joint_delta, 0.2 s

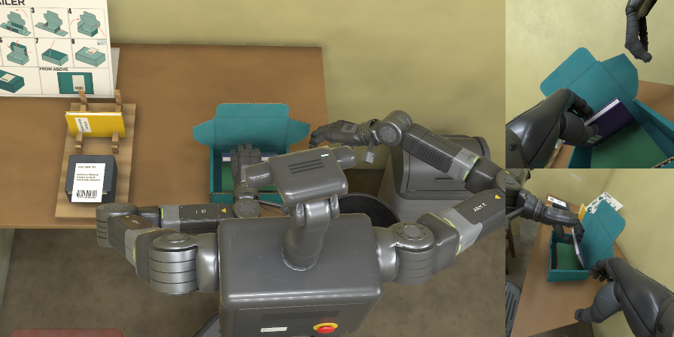R joints 60 62 -75 111 91 -43 -14, 407 -163 953, -8 18 -98, 57 82 10, 72, tips 15 3 125, 21 90 126, 4 90 126, -13 91 122, -27 91 109. L joints 40 29 -91 115 -40 -83 91, 430 36 919, 67 -3 -74, -74 8 -67, 8, tips 15 -33 124, 20 -56 126, 4 -57 125, -13 -56 122, -28 -55 109. Torso joints 375. Base. Camera -437 170 2420, 48 -8 -87, -7 -100 5

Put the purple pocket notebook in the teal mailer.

Rt500500500i500500500m500500500r500500500l500501499 L501494526511567489480499t500501500i500499500m500499500r500499500l500499500 B500500500
